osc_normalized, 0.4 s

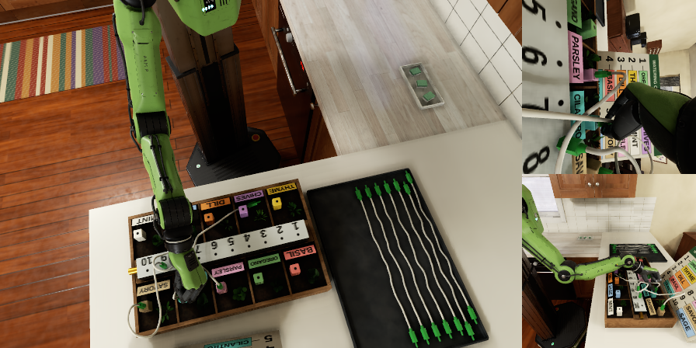R 672 -407 1043, 22 -65 -73, 95 32 0, 3, tips 15 34 125, 16 59 126, 6 44 75, -10 40 65. Base. Camera 862 -262 1934, -39 19 -90, 49 87 -2

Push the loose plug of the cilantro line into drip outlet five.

[0.000, 0.000, 0.000, 0.000, 0.000, 0.000, 0.99, 0.007, 0.047, -0.020, 0.010, -0.080, -0.026, 0.000, -0.003, -0.029, 0.001, 0.002, -0.024, 0.000, 0.000, 0.000]
